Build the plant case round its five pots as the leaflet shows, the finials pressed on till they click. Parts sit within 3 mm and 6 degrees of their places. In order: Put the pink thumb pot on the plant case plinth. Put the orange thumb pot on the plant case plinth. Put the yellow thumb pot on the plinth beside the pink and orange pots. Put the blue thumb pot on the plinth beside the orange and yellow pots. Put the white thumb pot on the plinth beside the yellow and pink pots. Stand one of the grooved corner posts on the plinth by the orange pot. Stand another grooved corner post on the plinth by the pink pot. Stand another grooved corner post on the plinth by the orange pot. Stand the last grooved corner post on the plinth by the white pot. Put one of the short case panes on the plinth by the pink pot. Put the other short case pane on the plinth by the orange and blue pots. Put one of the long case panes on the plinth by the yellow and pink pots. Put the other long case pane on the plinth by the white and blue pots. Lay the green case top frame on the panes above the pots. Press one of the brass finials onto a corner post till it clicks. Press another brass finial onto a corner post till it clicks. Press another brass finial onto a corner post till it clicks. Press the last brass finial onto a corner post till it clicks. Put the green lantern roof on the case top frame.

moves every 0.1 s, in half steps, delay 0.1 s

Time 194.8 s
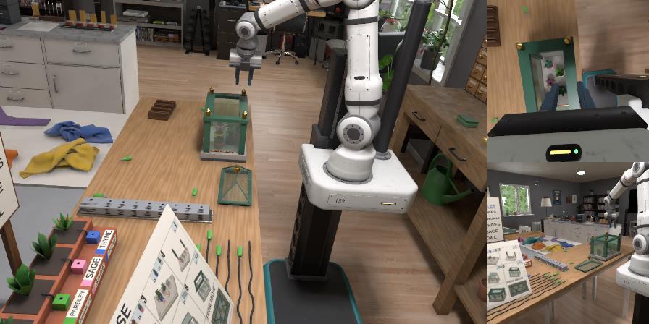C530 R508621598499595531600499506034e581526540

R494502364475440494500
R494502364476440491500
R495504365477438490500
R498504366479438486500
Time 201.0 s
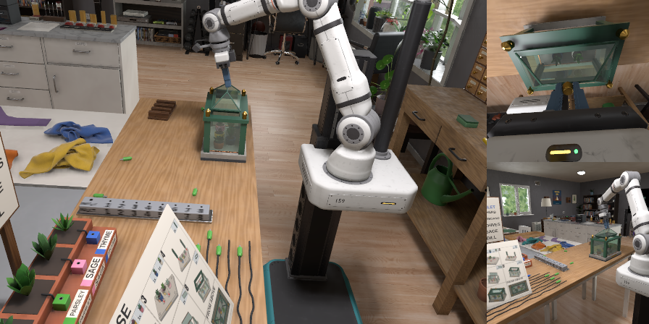C530 R495623600526597500499501600019e556538555

R502508499
R500510500
R500510500
R500510500
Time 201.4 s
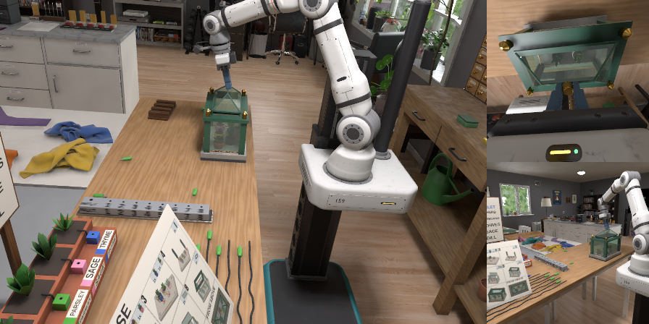C530 R495625600526597500499501600019e556538556

R500510500
R500510500
R500508500
R500504500
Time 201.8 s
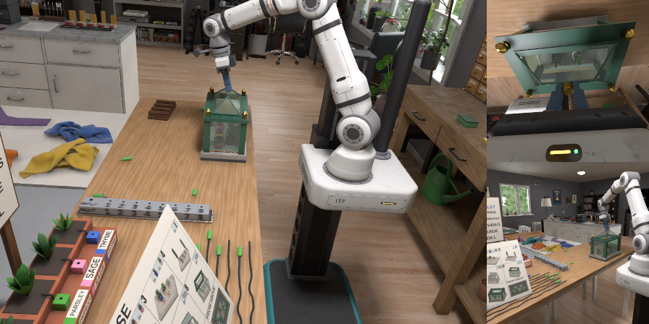C530 R495627600526597500499501600019e555538556

hold
hold
R500498500
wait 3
R500500500500500500513
hold
hold
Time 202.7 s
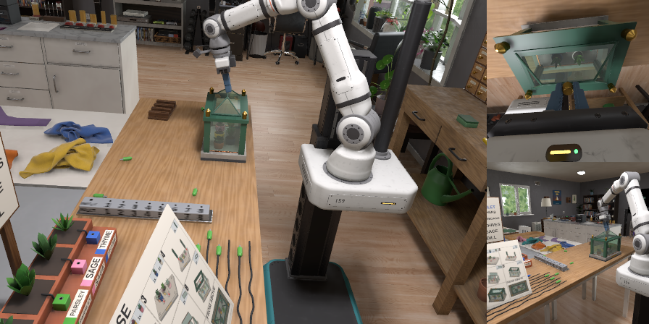C530 R495628600526597500499501600019e555538556

hold
hold
hold
R500492500
R502472499
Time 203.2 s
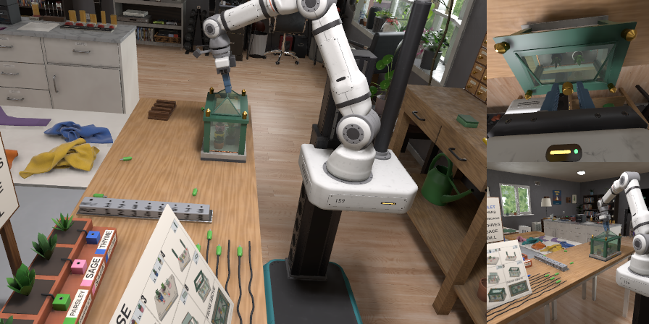C530 R495628600526597500499501600032e555538556

R506448498
R522426499
R540418500500500500520
R564416502
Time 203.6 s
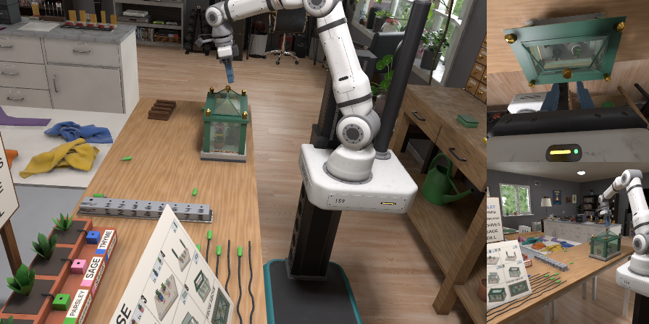C530 R498616600526597500499501600032e559536554

R574426501
R563444500
R540466500
R518484501500500497500
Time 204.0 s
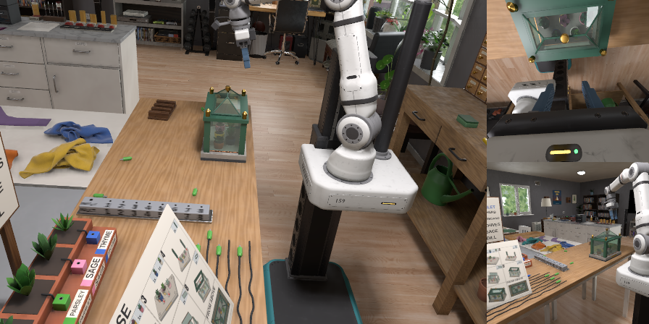C530 R511602600525597500499501600052e571530549

hold
hold
hold
hold
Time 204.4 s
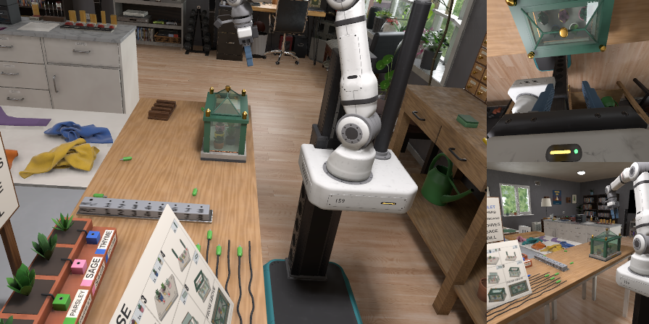C530 R513601600526597500499500600052e573529548

hold
hold
hold
hold
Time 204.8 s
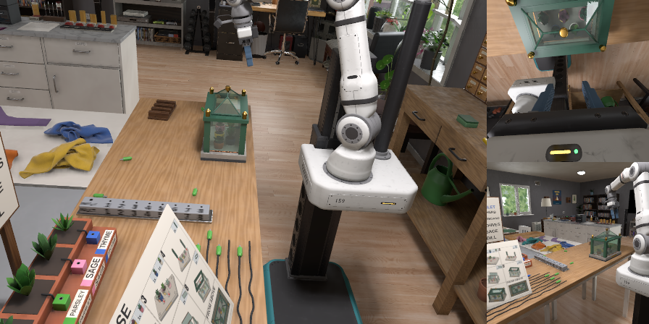C530 R513601600526597500499500600052e573529548

hold
hold
hold
hold
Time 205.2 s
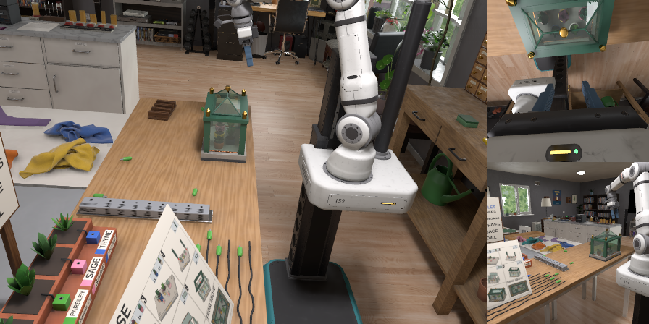C530 R513601600526597500499500600052e573529548

done
